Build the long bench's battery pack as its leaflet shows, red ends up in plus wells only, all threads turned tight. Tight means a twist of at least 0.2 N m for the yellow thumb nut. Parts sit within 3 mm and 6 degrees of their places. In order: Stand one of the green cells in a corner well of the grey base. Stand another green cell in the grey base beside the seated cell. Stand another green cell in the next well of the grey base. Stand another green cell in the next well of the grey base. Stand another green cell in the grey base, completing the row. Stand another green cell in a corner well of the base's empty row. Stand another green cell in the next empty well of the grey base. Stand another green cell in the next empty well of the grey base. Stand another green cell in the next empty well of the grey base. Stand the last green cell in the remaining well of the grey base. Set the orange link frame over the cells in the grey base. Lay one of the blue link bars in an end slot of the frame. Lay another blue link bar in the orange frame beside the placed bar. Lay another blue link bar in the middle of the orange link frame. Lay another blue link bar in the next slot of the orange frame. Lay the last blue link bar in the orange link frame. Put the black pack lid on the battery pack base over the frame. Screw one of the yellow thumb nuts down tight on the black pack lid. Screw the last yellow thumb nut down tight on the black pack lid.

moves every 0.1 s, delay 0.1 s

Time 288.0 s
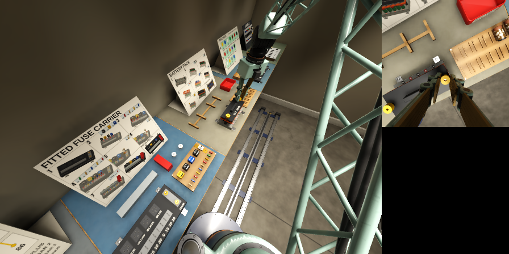C554 R584638411500600500598500521025e570481319

R500500500500537500500
R500500500500537500500
R500500500500537500500
R500500500500537500500
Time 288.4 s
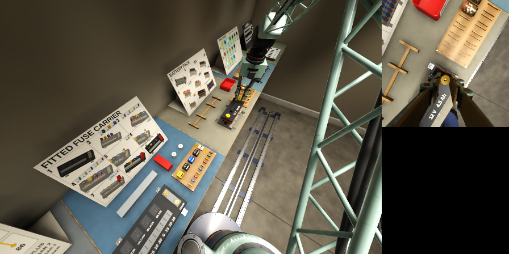C554 R584638411500600500594500465025e570481319

R500500500500537500500
R500500500500537500500
R500500500500537500500
R500500500500537500500
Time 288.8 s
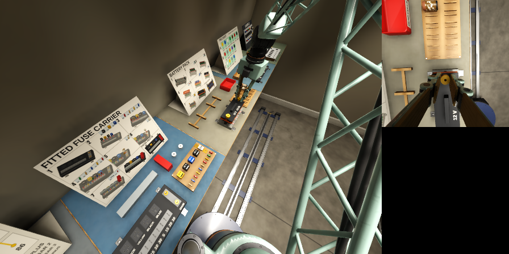C554 R584638411500600500560500420025e570481319

R500500500500535500500
R500500500500527500500
R500500500500518500500
R500500500500513500500
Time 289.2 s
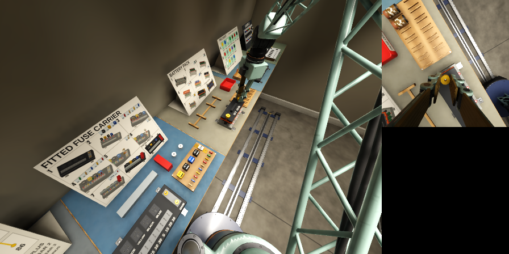C554 R584638411500600500523500403023e570481319

R500500500500512500500
R500500500500513500500
R500500500500512500500
R500500500500508500500
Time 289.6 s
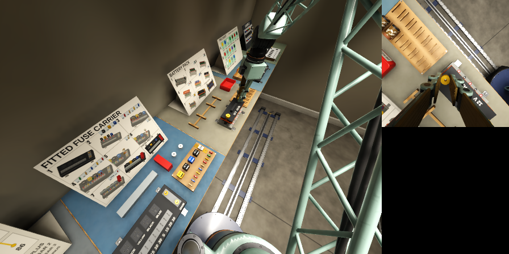C554 R584638411500600500506500400023e570481319

hold
hold
R500500500500516500500
R500500500500530500500
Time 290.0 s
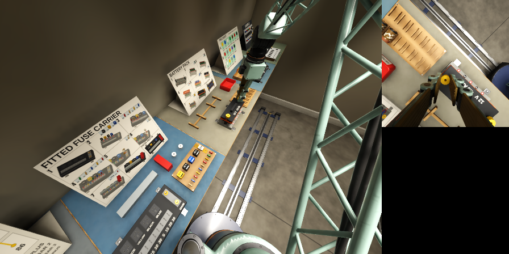C554 R584638411500600500495500400023e570481319

R500500500500529500500
R500500500501521500500
R500500500501511500500
R500500500500504500500
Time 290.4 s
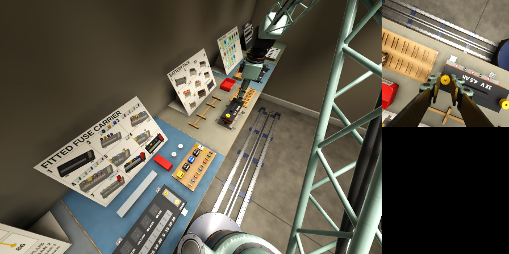C554 R584638411500600501465501406025e570481318

hold
hold
R500500500500516501500
R500500500500531501500
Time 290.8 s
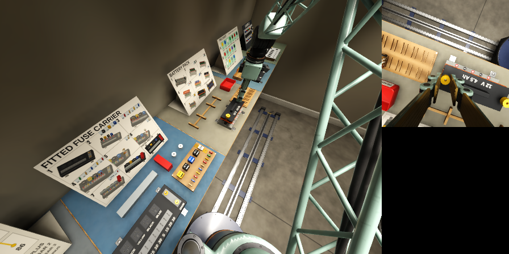C554 R584638411500600500455500410025e570481319

R500500500500535500500
R500500500500535500500
R500500500500535500500
R500500500500532500500
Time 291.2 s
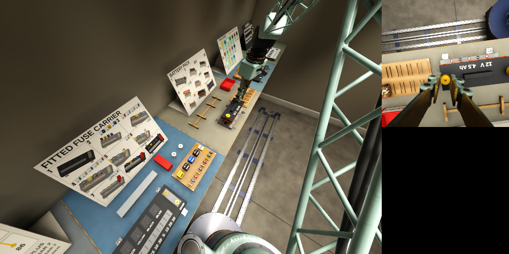C554 R584638411500600500416500446024e570481319

R500500500500520500500
hold
R500500500500502500500
hold
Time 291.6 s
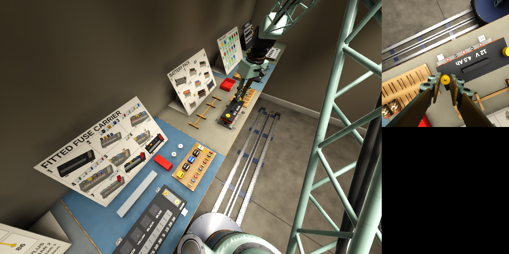C554 R584638411500600500408500461025e570481318

hold
R500500500500501500540
R500500500500501500540
R500500500500501500540
R500500500500501500540
R500500500500500500531
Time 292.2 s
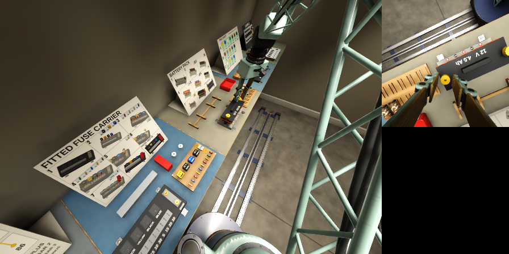C554 R584638411500600500408500462053e570481319

hold
hold
hold
R500498500
R500488500
